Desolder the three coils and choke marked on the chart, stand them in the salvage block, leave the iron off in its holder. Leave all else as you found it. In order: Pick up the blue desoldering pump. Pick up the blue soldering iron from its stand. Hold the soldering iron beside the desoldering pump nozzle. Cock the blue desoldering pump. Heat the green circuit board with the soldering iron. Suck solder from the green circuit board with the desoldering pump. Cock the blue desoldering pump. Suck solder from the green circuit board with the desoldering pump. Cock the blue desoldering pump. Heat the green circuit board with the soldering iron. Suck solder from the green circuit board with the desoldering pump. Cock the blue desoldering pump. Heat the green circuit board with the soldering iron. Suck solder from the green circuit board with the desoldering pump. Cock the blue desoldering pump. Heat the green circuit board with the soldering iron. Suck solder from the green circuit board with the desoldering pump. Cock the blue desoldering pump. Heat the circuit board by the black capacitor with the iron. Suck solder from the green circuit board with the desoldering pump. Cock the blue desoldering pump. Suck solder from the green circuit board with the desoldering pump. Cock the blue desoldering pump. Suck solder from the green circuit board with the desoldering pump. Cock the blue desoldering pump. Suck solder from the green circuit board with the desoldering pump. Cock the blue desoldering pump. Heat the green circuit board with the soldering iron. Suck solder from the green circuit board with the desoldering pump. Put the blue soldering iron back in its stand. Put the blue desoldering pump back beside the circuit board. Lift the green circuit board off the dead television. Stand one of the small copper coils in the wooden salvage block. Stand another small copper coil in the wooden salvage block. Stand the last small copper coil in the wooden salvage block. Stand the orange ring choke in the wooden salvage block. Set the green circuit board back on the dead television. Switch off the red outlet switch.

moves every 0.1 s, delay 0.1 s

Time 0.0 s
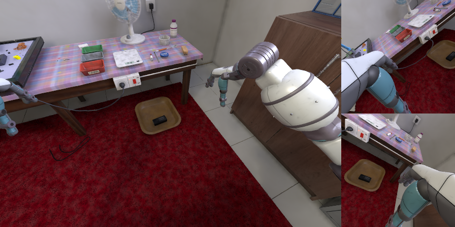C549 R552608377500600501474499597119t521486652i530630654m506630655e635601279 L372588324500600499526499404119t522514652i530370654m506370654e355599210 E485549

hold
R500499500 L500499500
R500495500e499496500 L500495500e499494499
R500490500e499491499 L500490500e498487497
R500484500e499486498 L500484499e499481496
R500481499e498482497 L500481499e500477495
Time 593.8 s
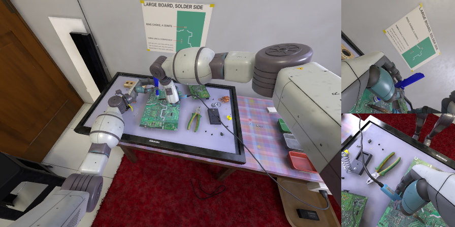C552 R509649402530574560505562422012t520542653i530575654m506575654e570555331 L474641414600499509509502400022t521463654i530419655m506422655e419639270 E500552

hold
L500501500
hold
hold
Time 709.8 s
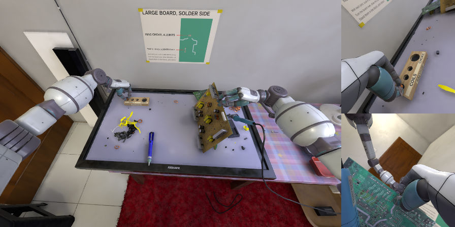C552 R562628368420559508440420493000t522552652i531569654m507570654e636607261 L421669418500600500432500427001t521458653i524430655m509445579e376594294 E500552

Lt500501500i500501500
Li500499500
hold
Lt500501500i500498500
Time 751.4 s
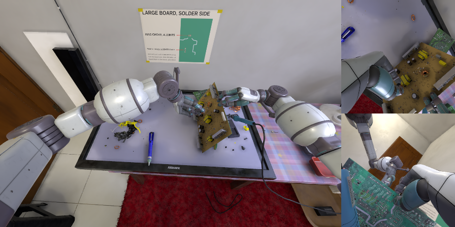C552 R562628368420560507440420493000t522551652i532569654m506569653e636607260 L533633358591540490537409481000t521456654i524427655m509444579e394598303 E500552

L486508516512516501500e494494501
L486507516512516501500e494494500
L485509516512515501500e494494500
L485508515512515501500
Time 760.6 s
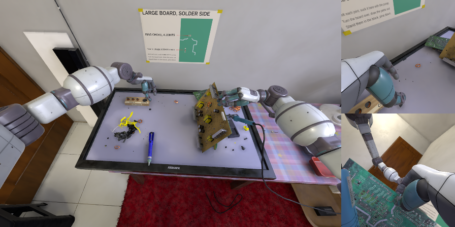C552 R562628368420560507440420493000t521551652i529569654m506569653e636607261 L470655406532590471467482407026t521475653i522410655m509446593e382585303 E500552

L529493489488486493500
L528493489488486494500
L527493490488486494500
L527493490488486494500
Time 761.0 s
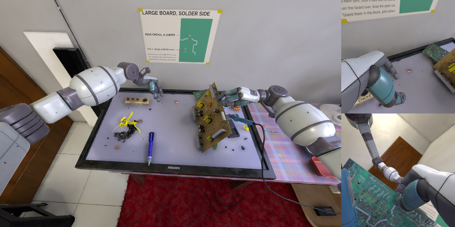C552 R562628368420560507440420493000t521551652i529569654m506569653e636607261 L483651401547581464484468407026t521475653i522410655m509446593e384586304 E500552

L527493490488486494500e506501503
L526493489487486494500e506500504
L525493489487486495500
L525493490487486495500
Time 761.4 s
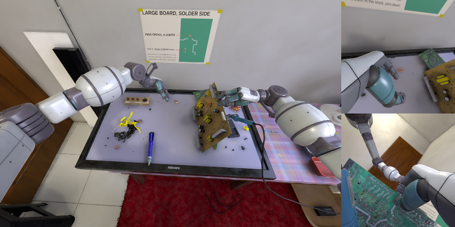C552 R562628368420560507440420493000t521551652i529569654m506569653e636607261 L493648398559571462497455411026t521475653i522410655m509446593e386587305 E500552

L525493490488486495500
Rt501522491 L524493489488485496500
L523494489487485496500
L522493490487485496500
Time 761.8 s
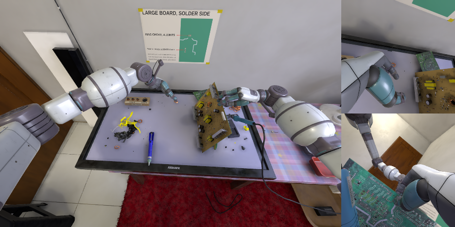C552 R562628368420560507440420493000t521551652i529569654m506569653e636607261 L504645393572559465513439422026t521475653i522410655m509446593e390589306 E500552

L521495490487486497500
L522494489488486497500
L522495488487486497500e507501503
L520495489487485497500
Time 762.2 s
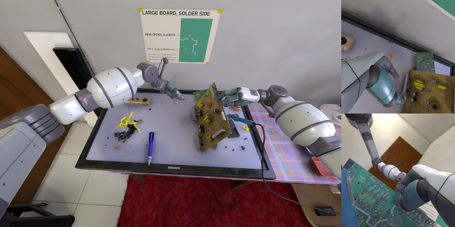C552 R562628368420560507440420493000t521551652i529569654m506569653e636607261 L513642390581551470523427436026t521475653i522410655m509446593e393590307 E500552

L519494489487485498500
L519496488487485498500
L518496488487485498500
L518496488488486499500
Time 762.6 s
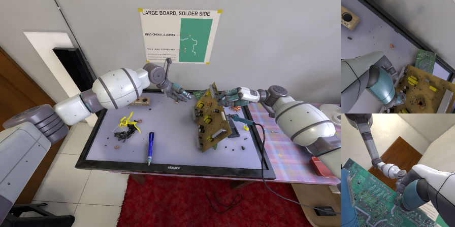C552 R562628368420560507440420493000t521551652i529569654m506569653e636607261 L522640386589543482532415459026t521475653i522410655m509446593e396592308 E500552

L517495489488486499500
L517495488487485499500
L516496487487485499500
L515498488488486500500e508502503
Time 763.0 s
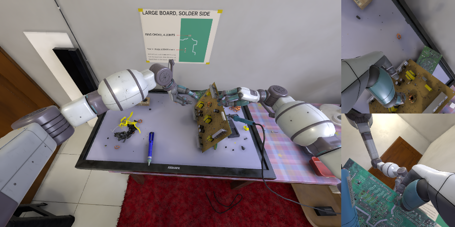C552 R562628368420560507440420493000t521551652i529569654m506569653e636607261 L529638381592539494537409482026t521475653i522410655m509446593e400594308 E500552

L516500489490487500500e509502503
L517502492493491500500
L517504495496496500500
L516506499498499500500
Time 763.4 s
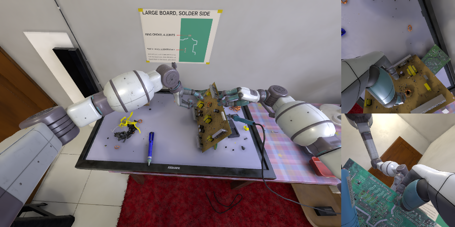C552 R562628368420560507440420493000t521551652i529569654m506569653e636607261 L535638378592538504538408499026t521475653i522410655m509446593e404595309 E500552

L517506500
L517507500
L516506500
L510504500
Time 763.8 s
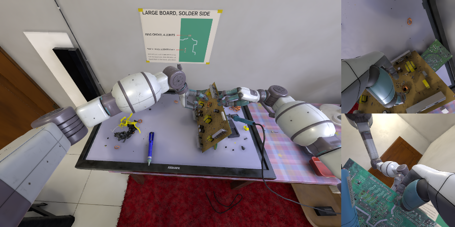C552 R562628368420560507440420493000t521551652i529569654m506569653e636607261 L542641378592538503538408501026t521475653i522410655m509446593e410597311 E500552

hold
hold
hold
L500500500
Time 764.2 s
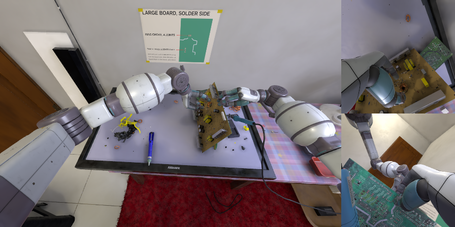C552 R562628368420560507440420493000t521551652i529569654m506569653e636607261 L544642378592538503538408500026t521475653i522410655m509446593e411597311 E500552

L501500500
L506502501
L510503502
L512504502e510498504
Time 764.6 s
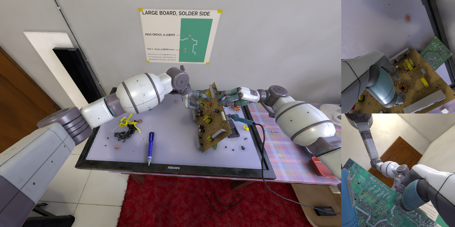C552 R562628368420560507440420493000t521551652i529569654m506569653e636607261 L545642379592538503538408500026t521475653i522410655m509446593e413598311 E500552

L509503501
L505501501501500500500
hold
hold
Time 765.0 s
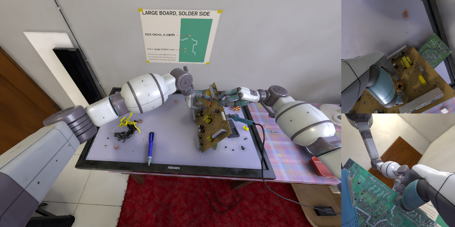C552 R562628368420560507440420493000t521551652i529569654m506569653e636607261 L548643379592538503539408500026t521475653i522410655m509446593e415597312 E500552

hold
Lt500497500i500501500
Lt500494500i500504500
hold
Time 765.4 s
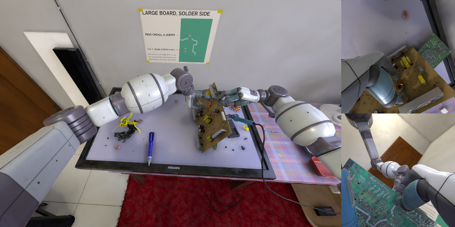C552 R562628368420560507440420493000t521551652i529569654m506569653e636607261 L548643379592538503539408500025t521473653i522410655m509446593e415597312 E500552

L499499499t500496500i500504500
Lt500496500i500504500
Li501504500
Lt500496500i501504500
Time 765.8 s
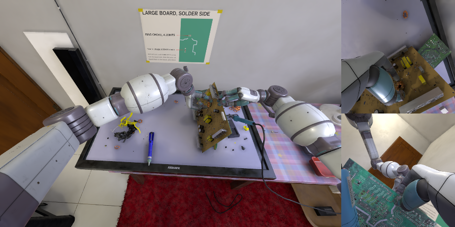C552 R562628368420560507440420493000t521551652i529569654m506569653e636607261 L548643379592538504539408500016t522467653i523415655m509446593e415597312 E500552

Lt500501500i501504500
Li500504500
Lt500497499i500502499
Lt500494499i500503499m500500496
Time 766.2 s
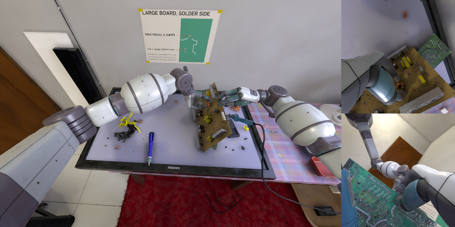C552 R562628368420560507440420493000t521551652i529569654m506569653e636607261 L548643379592539503539408500015t521468653i523419655m509446593e415597312 E500552

Lt500496499i500502499
Lm500500496
L500500500t500497500m500500496
Li500503500
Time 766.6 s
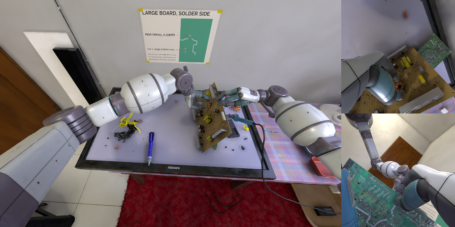C552 R562628368420560507440420493000t521551652i529569654m506569653e636607261 L548643379592538503538408500014t521466653i523418654m509446588e415597312 E500552

hold
Rt500522491
hold
Lt501493498i501506498m500500498
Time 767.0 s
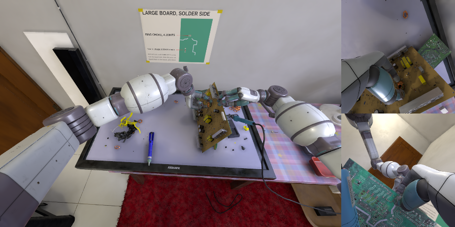C552 R562628368420560507440420493000t521551652i529569654m506569653e636607261 L548643379592538504538408500014t521466653i523418655m509446586e415597312 E500552

Li501507498m500500497
L499499500t501492498i501507498m500500496
L497499500i501508498m500500496
L493497500m500499497
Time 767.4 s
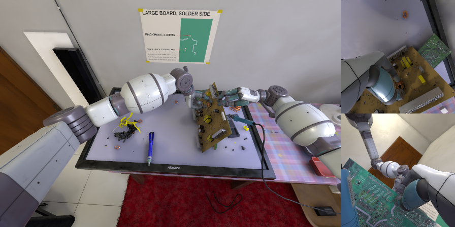C552 R562628368420560507440420493000t521551652i529569654m506570653e636607261 L548643379592538503539408500013t521465653i523419654m509446582e415597312 E500552

L489495499m500499498
L483492499t500491498
L477489499t500495499i500504499
L479490499t500498500i500501500
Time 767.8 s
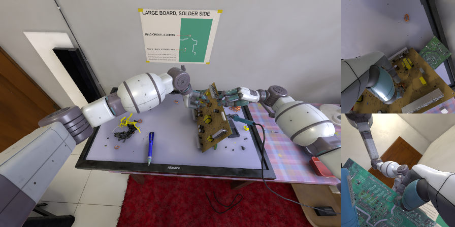C552 R562628368420560507440420493000t521551652i529568653m506569653e636607261 L543641379592539504539408500002t522458651i524426653m509445579e409596311 E500552

L488495499t500506502i499494502m499501514
L497499499t499502502i499497502
Lt500499501i500500501
Lt500495500i500503500
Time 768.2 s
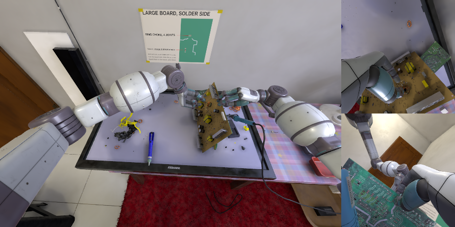C552 R562628368420560507440420494000t521551652i529568653m506569653e636607261 L539639379592538504538408500006t521461653i523422655m508446592e406596310 E500552

Lt500495500i500504500
Lt500496500
R500498500500500500500 Lt500496500i501504500
Lt500496500i501504500
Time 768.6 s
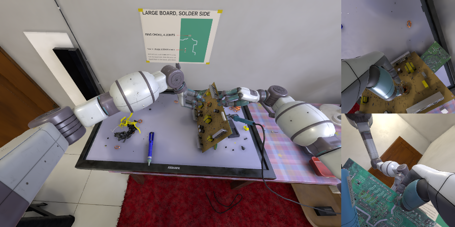C552 R562628368420560507440420494000t521551652i529568653m506569653e636607261 L539639379592538504538408500000t522455653i524426655m508446593e407596310 E500552

Lt500496500i501504500
Lt500501500i499500500
L501500500t500508500i499495500
R501498499 L504501500t500511500i499491500
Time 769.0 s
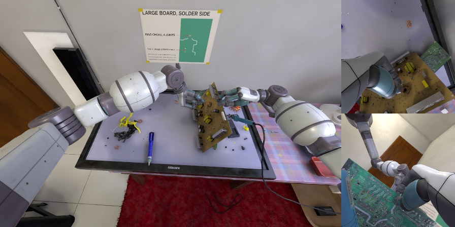C552 R562628368421560507439421494000t521551652i529568653m506570653e636606261 L539639379592538503538408500000t522453653i524429655m508446593e407596310 E500552

L506502500t500512500i499489500
L506503500t500512500i499489500
L506503500t500511500i499489500
L506503500t500509500i499492500
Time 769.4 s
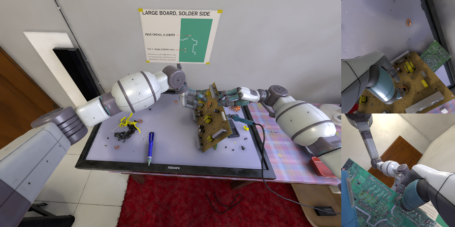C552 R563628368421560507439421494000t521551652i529568653m506569653e636606260 L541640379592538503538408500016t522468653i523416655m508446593e409596311 E500552

L506502500500499500500i499495500
L506502500
L506502500
L506503500
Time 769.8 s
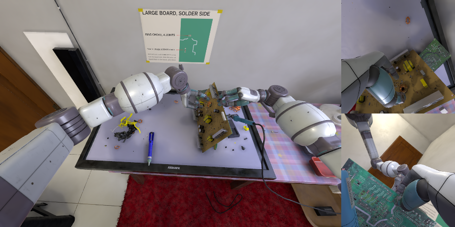C552 R563628368421560507439421494000t521551652i529568653m506569653e636606260 L543641379592538504538408500026t521474653i522410655m508446593e411597311 E500552

L506503500
L506503500
L507502500
L507502500
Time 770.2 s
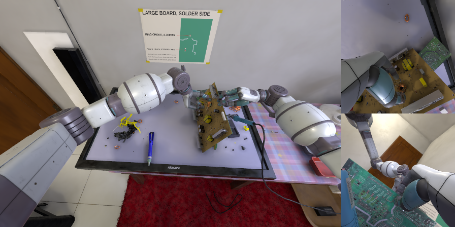C552 R563628368421560507439421494000t521551652i529568653m506569653e636606260 L546642379592538504538408500026t521474653i522410655m508446593e413598311 E500552

L506502500
L506502500
hold
hold
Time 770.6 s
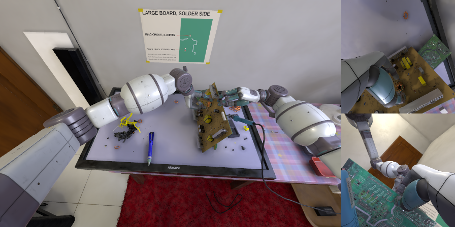C552 R563628368421560507439421494000t521551652i529568653m506569653e636606260 L548643379592538504538408500027t521474653i522410655m508446593e416598312 E500552

L500500500
hold
hold
L501499499t500496500i500503500
